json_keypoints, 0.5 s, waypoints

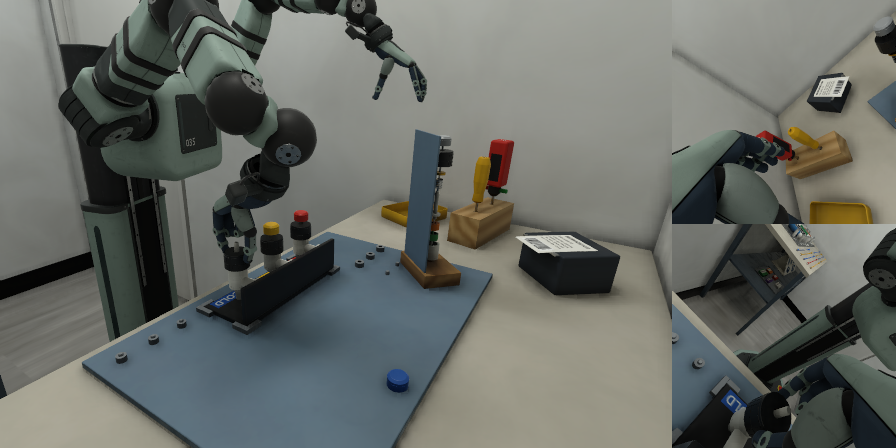R 407 -338 106, 0 0 -100, -93 35 0, 20, tips 11 17 104, 13 61 105, 5 36 57, -9 33 51. L 571 115 318, 0 0 -100, -100 0 0, 81, tips 13 10 103, 18 -89 104, 3 -89 105, -11 -90 102. Base. Camera 691 -817 352, -25 91 -34, 96 27 2
{"right": {"points": [406.7, -337.0, 226.4, 425.2, -344.6, 106.4, 388.2, -330.6, 106.4], "thumb": [11.2, 16.7, 104.1], "index": [13.0, 61.1, 105.0], "middle": [5.5, 36.5, 56.6], "ring": [-8.6, 33.5, 51.0]}, "left": {"points": [571.5, 115.3, 438.2, 520.8, 115.2, 318.3, 621.4, 115.2, 318.0], "thumb": [12.6, 10.3, 103.3], "index": [17.8, -89.0, 104.3], "middle": [3.3, -89.5, 105.3], "ring": [-10.6, -90.1, 102.1]}, "base": [0.0, 0.0, 0.000]}

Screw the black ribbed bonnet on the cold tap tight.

{"right": {"points": [404.9, -337.9, 226.8, 407.1, -350.1, 106.8, 404.1, -325.7, 106.8], "thumb": [13.9, 22.8, 103.1], "index": [13.5, 54.6, 104.0], "middle": [5.5, 37.5, 54.6], "ring": [-8.6, 34.5, 48.4]}, "left": {"points": [571.0, 114.0, 438.6, 520.4, 113.8, 318.7, 621.0, 113.9, 318.5]}, "base": [-0.1, 0.0, 0.000]}
